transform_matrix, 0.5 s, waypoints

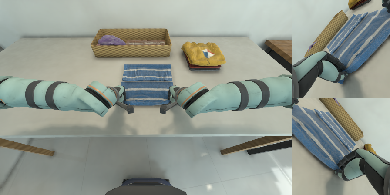R 516 -110 12, 8 0 -100, 100 3 8, 2, tips 14 34 103, 18 48 105, 4 49 104. L 517 103 13, 8 0 -100, -100 6 -8, 0, tips 14 -34 104, 18 -47 105, 3 -46 104. Base. Head 0 34. Camera 254 0 401, 59 0 -81, 0 -100 0
right matrix: -0.033 0.996 0.079 0.516 0.999 0.034 0.000 -0.110 -0.003 0.079 -0.997 0.012; gripper: 0.002; thumb: 0.014 0.034 0.103; index: 0.018 0.048 0.105; middle: 0.004 0.049 0.104
left matrix: -0.060 -0.995 0.075 0.517 -0.998 0.060 -0.004 0.103 -0.001 -0.075 -0.997 0.013; gripper: 0.000; thumb: 0.014 -0.034 0.104; index: 0.018 -0.047 0.105; middle: 0.003 -0.046 0.104
base: 0.000 0.000 0.000
head: -0.001 0.600

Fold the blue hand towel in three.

right matrix: -0.034 0.997 0.071 0.517 0.999 0.034 -0.001 -0.110 -0.003 0.071 -0.997 0.018; gripper: 0.000; thumb: 0.015 0.045 0.099; index: 0.018 0.039 0.102; middle: 0.004 0.045 0.103
left matrix: -0.060 -0.996 0.071 0.519 -0.998 0.060 -0.003 0.103 -0.001 -0.071 -0.997 0.020; thumb: 0.014 -0.047 0.098; index: 0.017 -0.038 0.102; middle: 0.004 -0.043 0.103
head: -0.001 0.601
